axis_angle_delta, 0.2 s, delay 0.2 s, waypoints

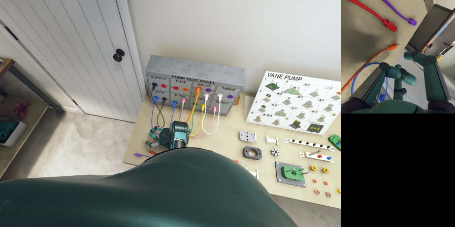R 351 210 904, -5 78 -62, -4 62 78, 35, tips 0 29 107, 21 12 152, -21 12 152. Base. Head 18 61. Camera 93 21 1713, 47 15 -87, 32 -95 0

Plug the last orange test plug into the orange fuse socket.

position: -0.6 1.2 -1.8; rotation: -0.26 -0.05 0.97 5.5; gripper: 3.4; thumb: 0.0 0.0 -0.1; index: 0.0 0.0 0.0; middle: 0.0 -0.1 -0.1
head: -0.1 0.0
